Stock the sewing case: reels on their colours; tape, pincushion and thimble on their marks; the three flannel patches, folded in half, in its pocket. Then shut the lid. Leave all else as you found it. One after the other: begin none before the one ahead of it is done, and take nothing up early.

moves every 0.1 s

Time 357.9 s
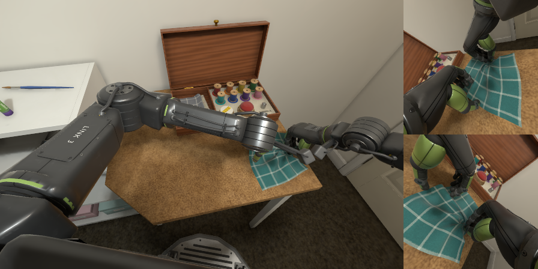C552 R575628329499600501456499590000t519538623i519553625m504550625r487555623l470556611e631562248 L547621323500600500447500415046t515484624i521423625m504423625r488422622l472420610e458568318 E509552

Rt497466501i502529500m500530500r501526498l503528497
Rt499480499i501519499m500518498r502511498
Rt500491498m500509498r502503499l502506498
Rt500499500m500504499
hold
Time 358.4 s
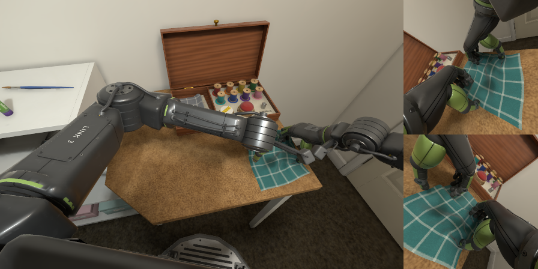C552 R575628329499600501456499590068t515504624i521587625m504587625r488587622l473586610e631562248 L547621323500600500447500415046t515484624i521423625m504423625r488422622l472420610e458568318 E509552

Rt500502501
hold
Rt500501500
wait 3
R499500500500501499500
R499501500
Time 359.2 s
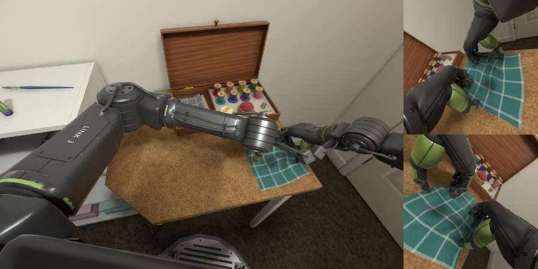C552 R575628330500600501457499590067t515506624i521587625m504588625r488588622l473588610e631563248 L547621323500600500447500415046t515484624i521423625m504423625r488422622l472420610e458568318 E509552

R499502499
R499503499
hold
hold
Rt501501500
hold
